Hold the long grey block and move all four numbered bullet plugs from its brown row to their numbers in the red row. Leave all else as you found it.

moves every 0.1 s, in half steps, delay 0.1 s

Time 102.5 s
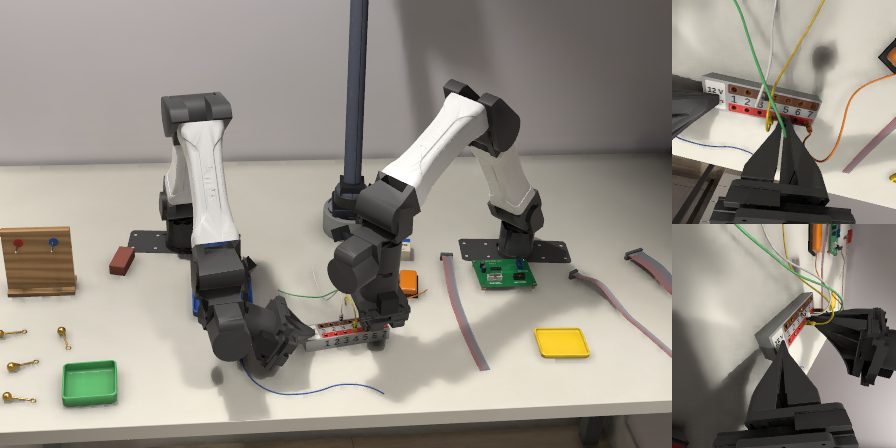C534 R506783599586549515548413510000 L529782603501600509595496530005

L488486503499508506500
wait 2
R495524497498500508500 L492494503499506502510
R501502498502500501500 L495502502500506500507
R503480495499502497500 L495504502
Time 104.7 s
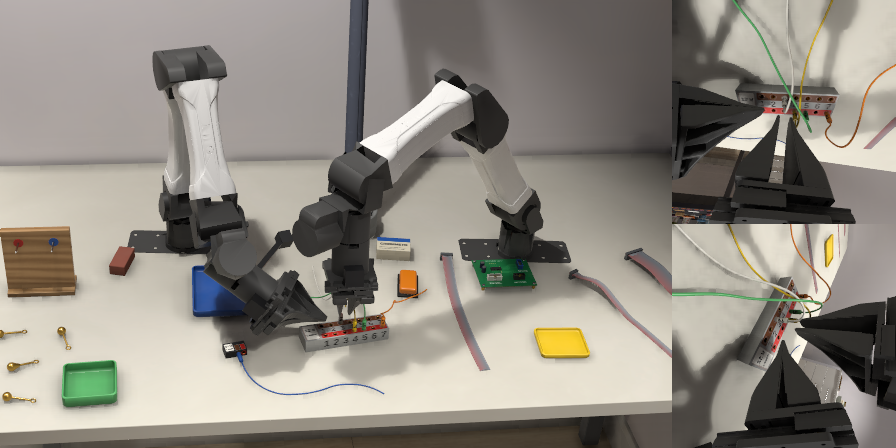C534 R511776603584549476548413491000 L521778602505599490599497511012

L493496492492500503500
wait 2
R498518504496500503500 L495496502
R497538505498498508500 L492498507493500501500
R497550505499496511500 L488506514
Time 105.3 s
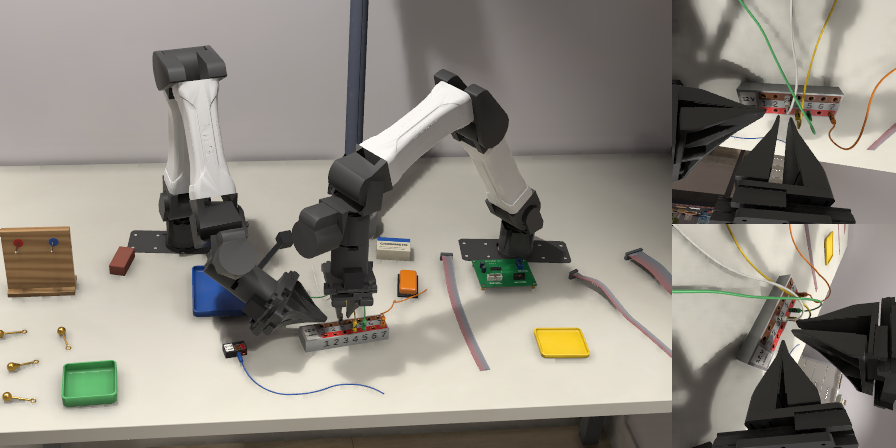C534 R511776602584548476548413490000 L520778601504599489599497511012

R497558505500496513500 L488516521
R494560508502498514500 L490520520
R491554509502500514500 L491518513
R488552512503502517500
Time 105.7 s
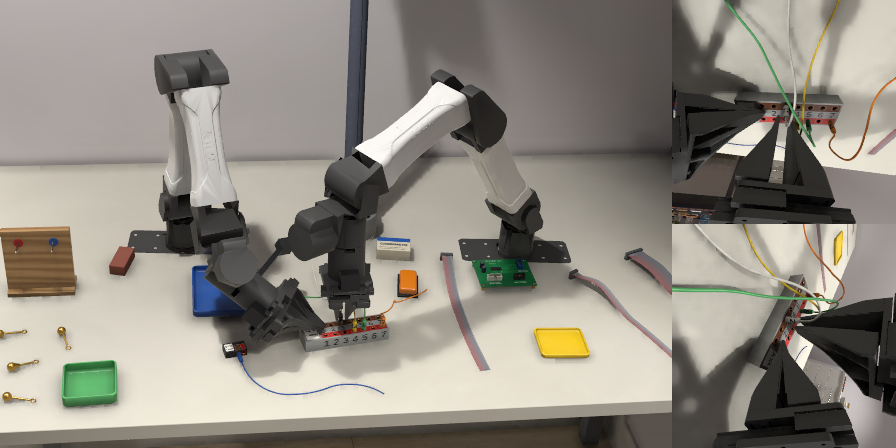C534 R511781603583552477551414490000 L520781604505599489599496510012

R480562517507504521500 L491496496
R480564519511504523500
hold
L495486497494498504500
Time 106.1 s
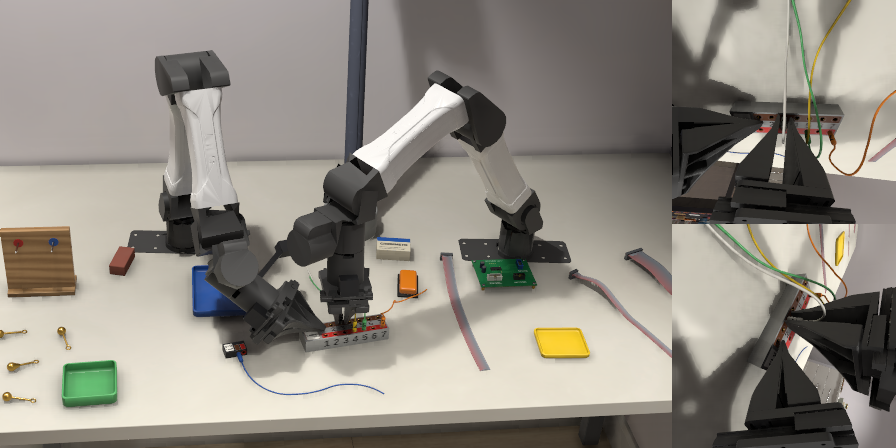C534 R511782603583551477551414492000 L520784605505599489599496511012

L496486498494498504488
L496486498
hold
L495486497494498504500
